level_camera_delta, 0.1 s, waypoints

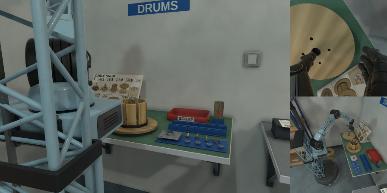R -407 317 1349, -1 100 3, -38 -3 92, 136, tips 0 -81 176, 30 78 178, 0 78 178, -30 78 178. Base. Camera 1231, 0 20 98, 100 1 0

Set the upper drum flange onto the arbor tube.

R500504500500499500500t500500500i500500500m500500500r500500500 B500500500
